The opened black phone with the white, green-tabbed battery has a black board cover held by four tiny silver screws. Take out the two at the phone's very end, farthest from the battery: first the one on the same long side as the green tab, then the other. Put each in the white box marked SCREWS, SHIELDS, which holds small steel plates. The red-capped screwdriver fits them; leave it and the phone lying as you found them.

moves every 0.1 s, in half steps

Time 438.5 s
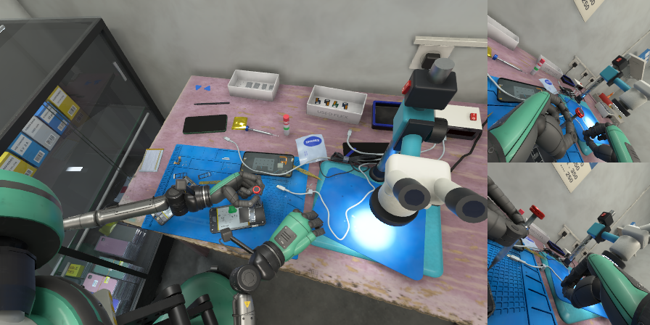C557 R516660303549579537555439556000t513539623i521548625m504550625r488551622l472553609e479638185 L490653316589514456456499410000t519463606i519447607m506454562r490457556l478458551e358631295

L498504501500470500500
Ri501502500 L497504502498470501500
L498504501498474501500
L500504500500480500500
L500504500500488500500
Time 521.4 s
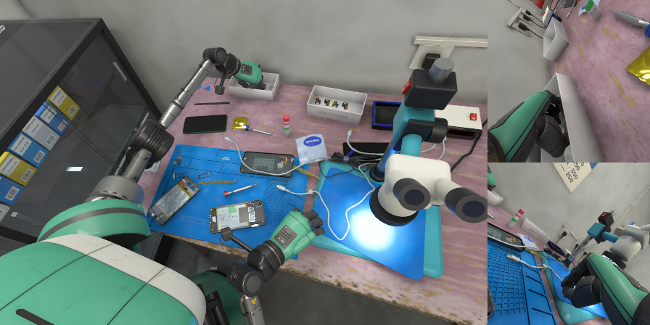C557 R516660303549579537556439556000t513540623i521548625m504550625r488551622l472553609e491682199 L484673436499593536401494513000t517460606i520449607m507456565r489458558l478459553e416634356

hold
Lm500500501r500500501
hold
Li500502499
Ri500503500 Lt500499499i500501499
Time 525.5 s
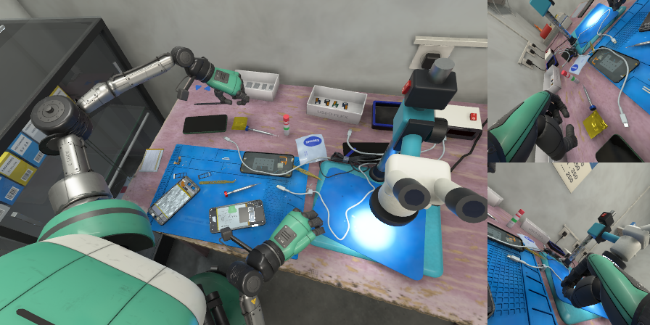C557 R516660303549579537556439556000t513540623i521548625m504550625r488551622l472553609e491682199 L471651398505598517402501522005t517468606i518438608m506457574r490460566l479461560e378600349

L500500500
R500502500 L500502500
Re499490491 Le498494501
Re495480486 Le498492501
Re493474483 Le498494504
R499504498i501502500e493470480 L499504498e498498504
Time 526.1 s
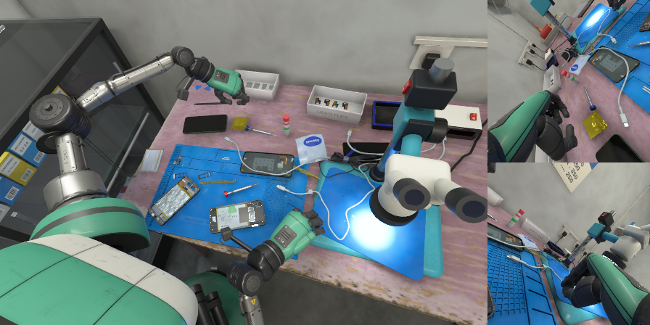C557 R516660303549579537556439556000t513540623i521548625m504550625r488551622l472553609e490678197 L471651398505598517402501522005t517468606i518438608m506457574r490460566l479461560e378599350

Re492464479 L502504499e498496504
Re489460478 Le498496504
Ri500503500e488456476 L500500500e500498503
R499502498i500503500e487454478 Le498500501
Re488452479 Le500500500
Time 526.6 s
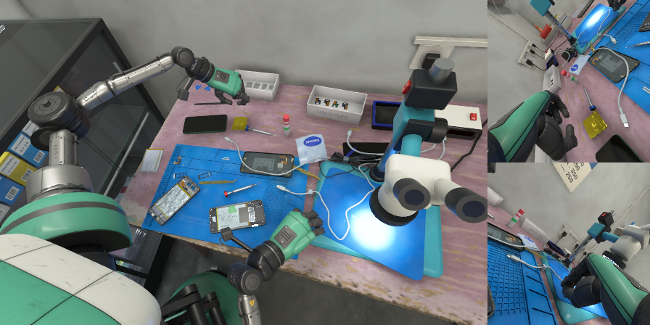C557 R516660303549579537555439556000t513540623i521548625m504550625r488551622l472553609e487667191 L471651398505598517402501522005t517468606i518438608m506457574r490460566l479461560e378598350

Re486452480 L500502500e502500499
Re486452483 Le502496496
Re487452485 L500500500e504494495
R500500497e486452488 Le504492495
Re488452489 Le505490494
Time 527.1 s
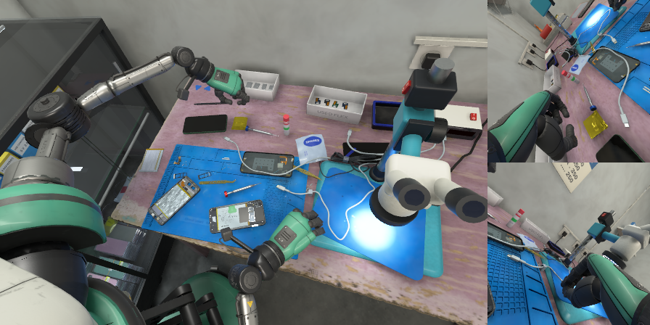C557 R516660303549579537555439556000t513540623i521548625m504550625r488551622l472553609e484654187 L471651398505598517402501522005t517468606i518438608m506457574r490460566l479461560e379597350

Re487454492 L500500500e505488494
R500500500e488456494 Le505486494
Re488458496 Le505484494
R500498500e490464497 L500498500e505486494
Re492470499 Le504490495
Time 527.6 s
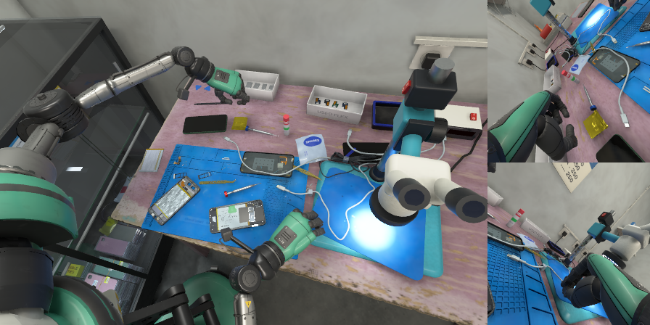C557 R516660303549579537555439556000t513540623i521548625m504550625r488551622l472553609e480642185 L471651398505598517402501522005t517468606i518438608m506457574r490460566l479461560e380593348

Re494478499 Le504492495
R502496499e494482499 L500498500e502492496
Re497488500 L500496500
hold
hold
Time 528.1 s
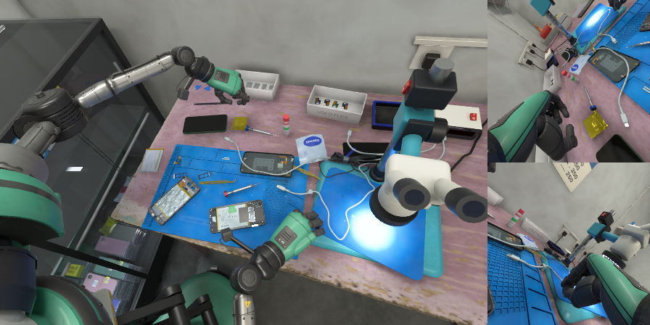C557 R516660303549579537555439556000t513540623i521548625m504550625r488551622l472553609e479638185 L471651398505598517402501522005t517468606i518438608m506457574r490460566l479461560e381592347

R500498486 L500500476498512501500
R501496470 L500500451497524502500
R501496463i500502500 L498502435497530502500
R499496464 L499502430496534505500
R500498468 L498504428496534505500
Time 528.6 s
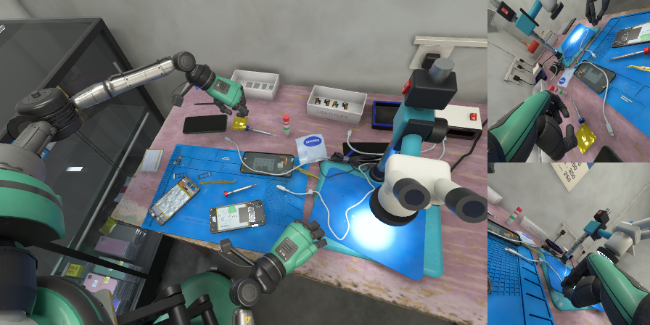C557 R516660296549579537555439556000t513540623i521548625m504550625r488551622l472553609e479638178 L471652385506599513409500542005t517468606i518438608m506457574r490460566l479461560e379591347

R500498473 L498506428496534505500
R500498483 L499506430496536505500
R501498494 L499504430493536505500
L499504430493534505500
Ri501503500 L499506430496534505500
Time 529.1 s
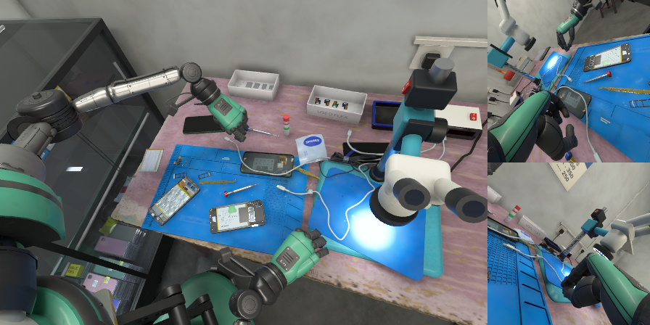C557 R517660292549579537555439556000t513540623i521548625m504550625r488551622l472553609e479638174 L470654366505600507428499570005t517468606i518438608m506457574r490460566l479461560e379592346

L498506428496536505500
L499504430495536506500
L501504428495534506500
L499504430496534505500
L501510431495532503500e516514499
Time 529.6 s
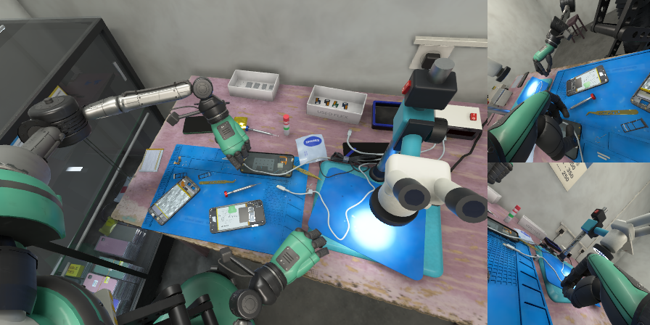C557 R517660292549579537556439556000t513540623i522548625m504550625r488551622l472553609e479638174 L470655346502600503455499590005t517468606i518438608m506457574r490460566l479461560e382596346

L500516437495528503500
L500522448497520502500
L500528466498512501500
Ri500502500 L500534476
L502536482
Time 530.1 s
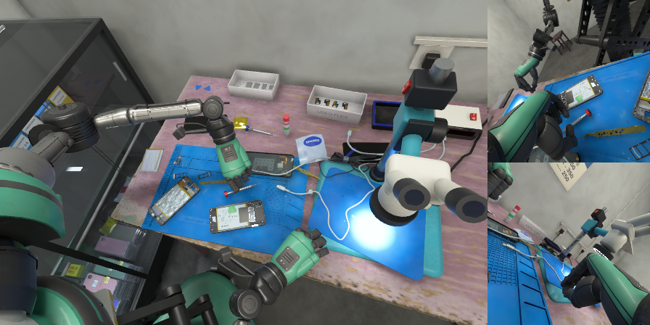C557 R517660292549579537555439556000t513540623i522548625m504550625r488551622l472553609e479638174 L470662333501600500471500596005t517468606i518438608m506457574r490460566l479461560e385601345

L500534483500500500500
L500530486
L501516492
L500504497
hold
hold
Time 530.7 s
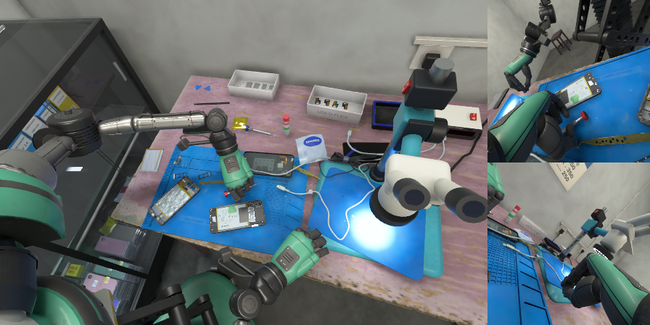C557 R517660292549579537555439556000t513540623i521548625m504550625r488551622l472553609e479638174 L470669330501600500471500596005t517468606i518438608m506457574r490460566l479461560e386604343

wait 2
L500500500
L502504499
L502506499
Ri500503500 L502508499
L502508499
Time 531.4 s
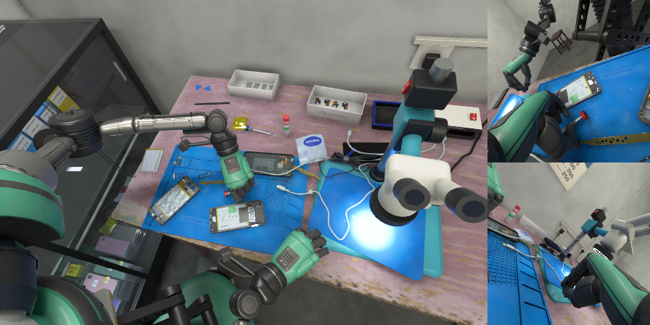C557 R517660292549579537555439556000t513540623i521548625m504550625r488551622l472553609e479638174 L470670330501600500471500596005t517468606i518438608m506457574r490460566l479461560e386604343

L502508499
L500508500
L500510500
L500510500
L500508500
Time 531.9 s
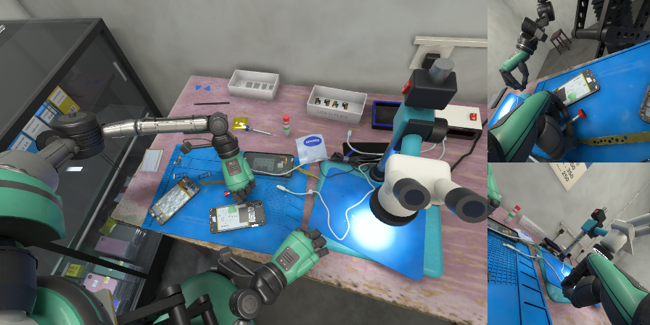C557 R517660292549579537555439556000t513540623i521548625m504550625r488551622l472553609e479638174 L470673330501600500471500596005t517468606i518438608m506457574r490460566l479461560e387605343

L500508500
L500508500
L500510500
L500498500
hold
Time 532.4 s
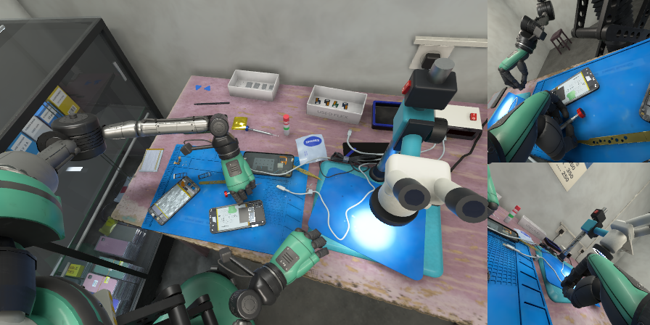C557 R516659292549579537555439556000t513540623i521548625m504550625r488551622l472553609e479638174 L470674330501600500471500596005t517468606i518438608m506457574r490460566l479461560e387606342

L500500500
hold
hold
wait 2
L497498500
hold
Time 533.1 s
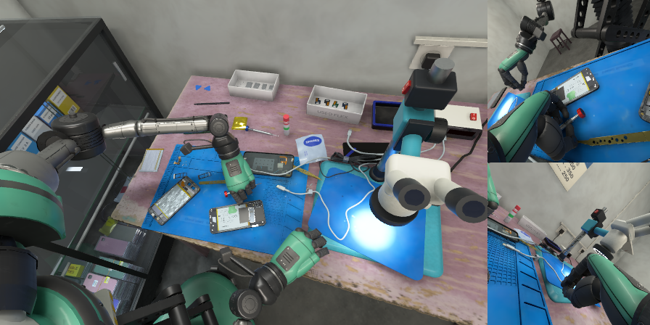C557 R517660292549579537555439556000t513540623i521548625m504550625r488551622l472553609e479638174 L470673330501600500471500596005t517468606i518438608m506457574r490460566l479461560e387606342

L497500500
hold
hold
Lt500498500i500503500
Lt500495500i500505500
L499502498
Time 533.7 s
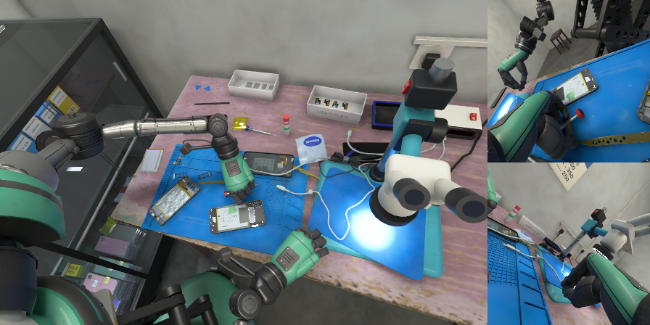C557 R517659292549579537555439556000t513540623i521548625m504550625r488551622l472553609e479638174 L470673330501600500471500596002t517466606i518440608m506457574r490460566l479461560e387606342

Li501505500
Li501505500
L498502501t500502499i500501499
Lt501499498i501503498m500500499r500500499l500500499
Lt501496497i501505497m500500497r500500497l501500497
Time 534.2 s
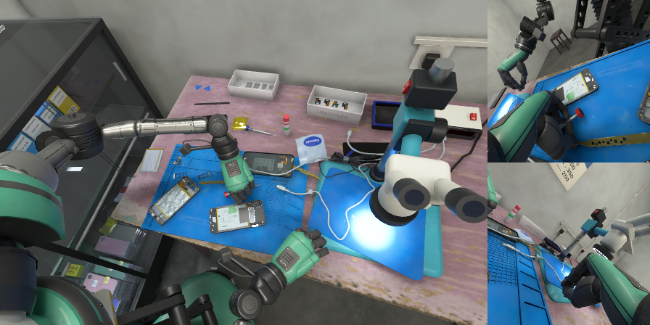C557 R517660292549579537555439556000t513540623i521548625m504550625r488551622l472553609e479638174 L470674330501600500471500596000t517464606i519443607m506457574r490460565l479461559e386606342

Lt501495497i501505497
Lt501494498i501506498m500500497r500500497l501499497
Lm500500497r500500497
L500500500m500500497l500500498
Lt500494497m500500497r499500497l500500498
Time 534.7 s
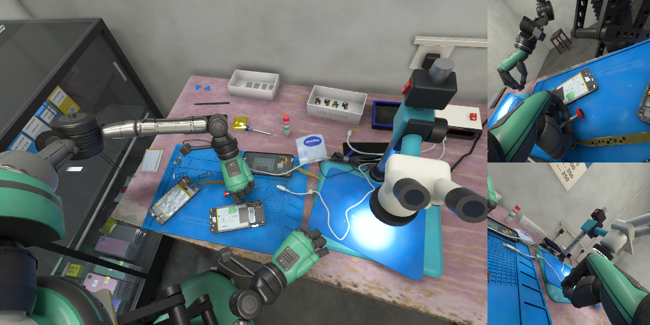C557 R517659292549579537555439556000t513540623i521548625m504550625r488551622l472553609e479638174 L470674330501600500471500596000t518463606i520445607m506457569r491460561l479460555e386606342

Li500506497m501500497l500500498
Lm501500497r500499497l500499498
hold
Lt501494497m500499498r500499498l500499498
L500498500t502492496i502507496r499499499
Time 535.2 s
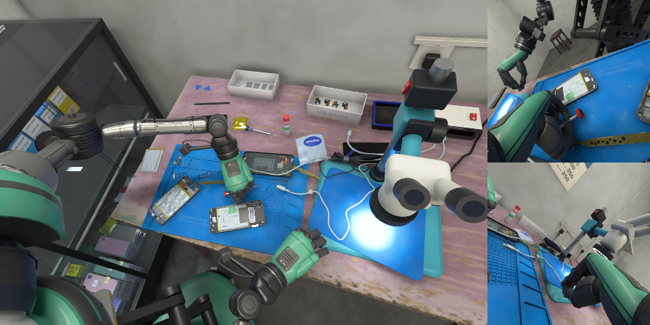C557 R517659292549579537555439556000t513540623i521548625m504550625r488551622l472553609e479638174 L470674330501600500471500596000t517463606i519445607m507456564r490459557l479459552e386606342

L500480500t502487493i502512493r499498499
L502458499500498500500t503484491i503514491
L503446498498496504500i502515491m500499499
L504448495494496509500
Ri501502500 L511462488485492518500
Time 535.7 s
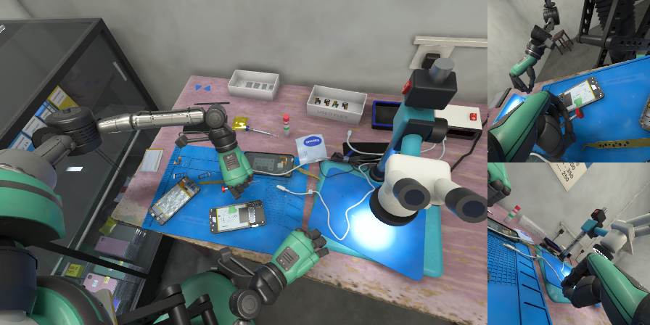C557 R517659292549579537555439556000t513540623i521548625m504550625r488551622l472553609e479638174 L470664329498600498469501595000t518462605i519446607m507455563r490457556l478459551e386603344

L516478484480486524500
L517486483477484526500
L517488483477484526500
L516488481477484526500
L516488481480484527500
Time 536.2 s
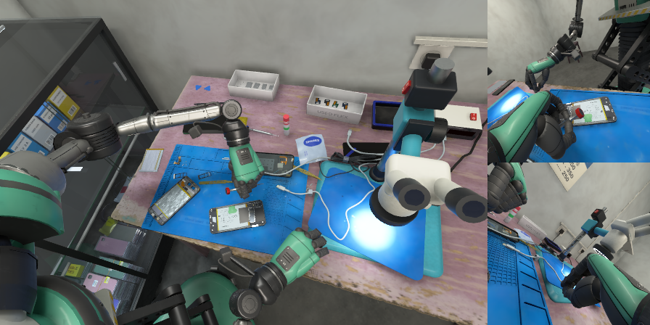C557 R517660292549579537555439556000t513540623i522548625m504550625r488551622l472553609e479638174 L474659324476594476455511588000t518462605i519446607m507455563r490457556l478459551e397608342

L516488481480484527500
L516488481478484528500
L516488481477484526500
L515490482478484525500
L515490482478484525500
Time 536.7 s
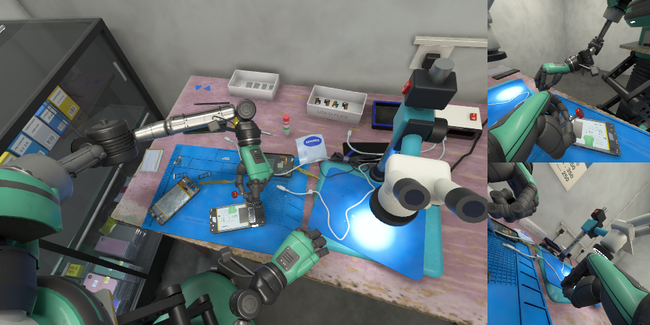C557 R517660292549579537555439556000t513540623i522548625m504550625r488551622l472553609e479638174 L477655318459578453439515578000t518462605i519446607m507455563r490457556l478459551e406612339

L516490481478484525500
L516490481478484528500
L513490481478484528500e517506493
L513492481478484525500
Ri500502500 L513492481478484525500
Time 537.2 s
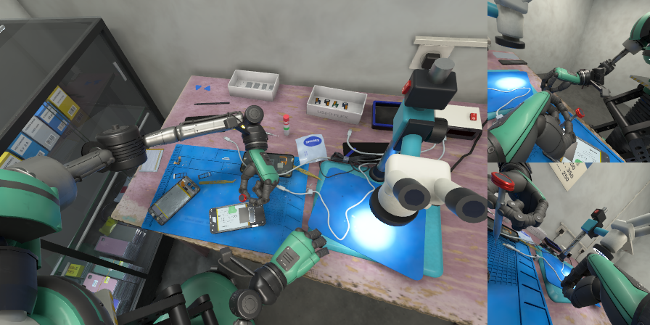C557 R517660292549579537556439556000t513540623i522548625m504550625r488551622l472553609e479638174 L481651312450554432425512565000t518462605i519446607m507455563r490457556l478459551e411614336

L513490481477484526500
L513490481478484528500
L512492482478484528500
L511492480478484525500
L511494480480484524500
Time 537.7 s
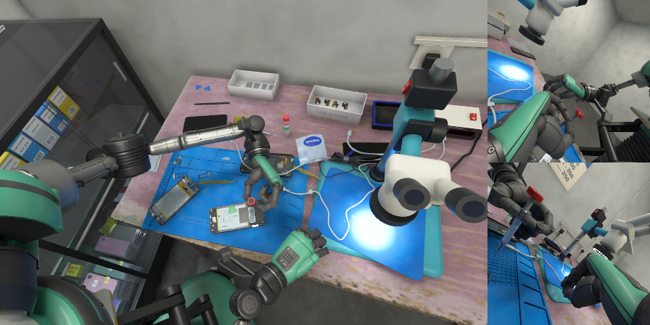C557 R517660292549579537555439556000t513540623i521548625m504550625r488551622l472553609e479638174 L485648306452525416414503551000t518462605i519446607m507455563r490457556l478459551e412618333

L509498484482486520500
L505510489489492512500
L501518494
L500514497498500501500
hold
